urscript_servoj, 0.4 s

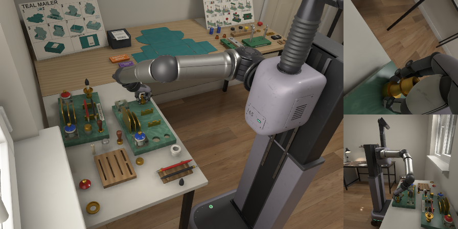R joints 95 6 -55 79 35 -64 112, 326 -481 37, 0 0 -100, -98 -18 0, 18, tips 12 24 104, 20 54 106, 6 54 105, -8 36 47. Torso joints 749. Base. Camera 686 493 854, -35 -67 -65, -90 42 6
servoj([1.6597, 0.1043, -0.9602, 1.3844, 0.6037, -1.1132, 1.9505])
rq_move(198)
set_thumb([0.012, 0.024, 0.104])
set_index([0.020, 0.054, 0.106])
set_middle([0.006, 0.054, 0.105])
set_ring([-0.008, 0.036, 0.047])
set_torso([0.749])
set_base([0.000, 0.000, 0.0000])

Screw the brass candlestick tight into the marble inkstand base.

servoj([1.6113, 0.3144, -0.9510, 1.1170, 0.7344, -1.4896, 2.4118])
rq_move(246)
set_thumb([0.017, 0.046, 0.096])
set_index([0.018, 0.040, 0.101])
set_middle([0.004, 0.044, 0.101])
set_ring([-0.008, 0.035, 0.048])
set_base([0.000, 0.000, 0.0004])
